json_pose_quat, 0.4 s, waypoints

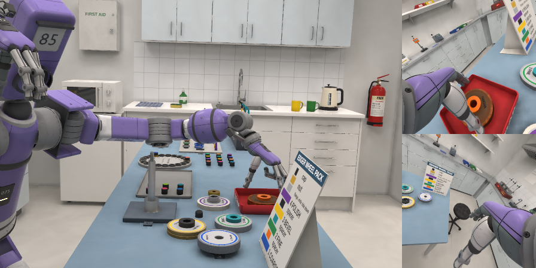R 370 -198 364, 0 0 -100, 100 0 0, 96, tips 15 -12 123, 21 106 124, 4 106 125, -13 107 122. L 620 471 58, 2 -15 -99, -100 -1 -2, 96, tips 15 12 123, 24 -106 124, 6 -106 126, -10 -40 65. Base. Camera 1038 -720 427, -47 87 -17, 88 48 3
{"right": {"position": [0.370, -0.198, 0.364], "rotation": [0.000, 0.707, 0.707, 0.000], "gripper": 0.096, "thumb": [0.015, -0.012, 0.123], "index": [0.021, 0.106, 0.124], "middle": [0.004, 0.106, 0.125], "ring": [-0.013, 0.107, 0.122]}, "left": {"position": [0.620, 0.471, 0.058], "rotation": [0.049, 0.706, -0.704, 0.061], "gripper": 0.096, "thumb": [0.015, 0.012, 0.123], "index": [0.024, -0.106, 0.124], "middle": [0.006, -0.106, 0.126], "ring": [-0.010, -0.040, 0.065]}, "base": [0.000, 0.000, 0.000]}

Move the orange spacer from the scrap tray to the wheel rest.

{"left": {"position": [0.621, 0.471, 0.056], "rotation": [0.002, 0.708, -0.706, -0.001], "middle": [0.006, -0.106, 0.125], "ring": [-0.010, -0.040, 0.066]}}
